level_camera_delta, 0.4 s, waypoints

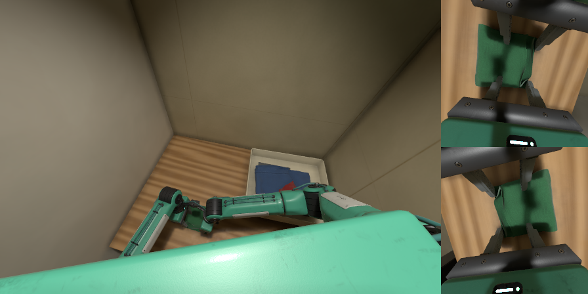R -75 855 201, -26 96 -3, 26 10 96, 52. L -162 853 226, 19 97 -15, -24 -10 -96, 52. Base. Head -9 52. Camera 880, 0 79 62, 100 0 0

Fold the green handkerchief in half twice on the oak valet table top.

R497498484488500503500 L496499485487500503500 B500500500 E501501
